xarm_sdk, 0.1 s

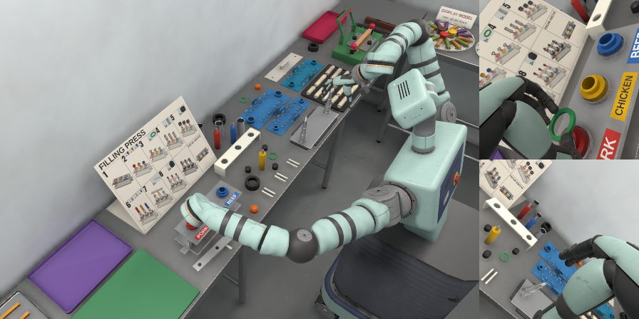R 405 11 344, 0 0 -100, 100 0 0, 81, tips 13 -10 103, 18 89 104, 3 90 105. L 588 538 130, 0 -2 -100, -87 50 -1, 18, tips 13 -18 90, 14 -61 92, 5 -37 61. Base. Camera 60 1016 1181, 40 -53 -75, -80 -60 0
right.set_servo_cartesian([405.3, 10.7, 344.0, -179.9, 0.1, 90.0])
right.set_gripper_position(850)
right.move_thumb(12.6, -10.3, 103.3)
right.move_index(17.8, 89.0, 104.3)
right.move_middle(3.4, 89.6, 105.3)
left.set_servo_cartesian([588.3, 538.3, 130.2, -179.4, -1.0, -120.0])
left.set_gripper_position(195)
left.move_thumb(13.5, -17.6, 89.9)
left.move_index(13.8, -60.6, 91.6)
left.move_middle(4.9, -36.8, 60.7)
base.move(0.0, 0.0, 0.0)

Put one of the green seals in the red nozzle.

right.set_servo_cartesian([405.2, 10.7, 344.1, -179.9, 0.0, 90.0])
left.set_servo_cartesian([593.3, 553.6, 121.0, -179.8, -0.4, -119.9])
left.set_gripper_position(194)
left.move_thumb(13.0, -17.5, 89.8)
left.move_index(13.9, -60.6, 91.7)
left.move_middle(4.9, -36.8, 60.8)
